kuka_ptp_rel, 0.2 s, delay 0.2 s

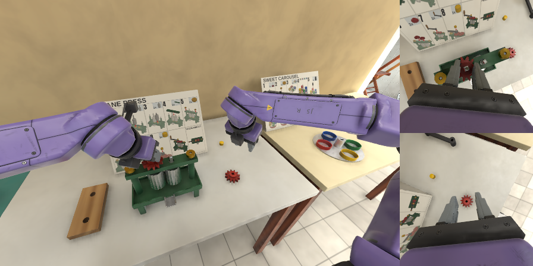R joints 151 54 47 118 60 115 70, 466 -307 184, 24 -38 -89, -85 -53 0, 41. L joints 135 31 72 112 82 72 31, 482 2 214, 48 -27 -83, -50 -87 0, 30. Torso joints 569. Base. Camera 133 -28 539, 75 -26 -60, -33 -95 0

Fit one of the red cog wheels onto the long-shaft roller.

L: PTP_REL {A1 -0.33, A2 0.03, A3 -0.28, A4 0.44, A5 -0.53, A6 -0.49, A7 0.67}
L: GRIP(20.0)
